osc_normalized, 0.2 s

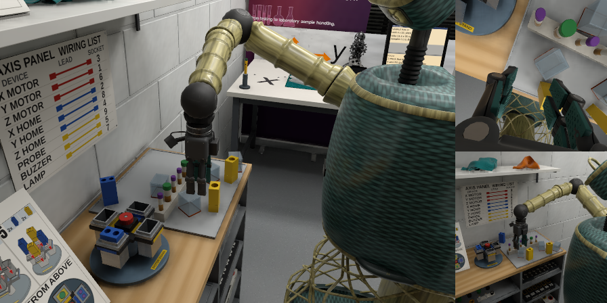R 526 154 129, 1 1 -100, 11 -99 -1, 53. Camera 276 907 653, 20 -86 -48, -97 -24 3

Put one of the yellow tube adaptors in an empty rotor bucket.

[-0.111, -0.212, -0.042, 0.002, 0.001, 0.032, 0.06]
